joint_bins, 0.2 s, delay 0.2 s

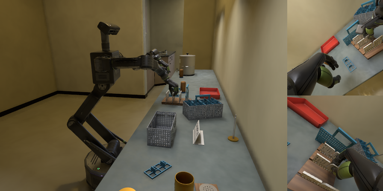R joints 93 10 -111 84 56 -72 101, 563 -7 77, 0 1 -100, 97 -26 -1, 0, tips 15 39 124, 24 53 126, 6 54 125, -10 40 63, -21 39 57. L joints 53 54 -35 114 60 -88 28, 494 253 201, -2 0 -100, -97 25 2, 23, tips 15 -28 124, 24 -66 125, 7 -66 125, -10 -40 66, -21 -39 59. Torso joints 388. Base. Camera 432 -1539 530, -7 96 -29, 100 7 -3

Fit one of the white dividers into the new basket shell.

130 129 130 130 130 126 127 0 128 128 128 128 128 128 128 128 128 128 128 127 128 128 127 128 128 128 128 128 128 128 62 128 128 128 128 128 128 128 128 128 128 128 128 128 128 128 128 128 128 128
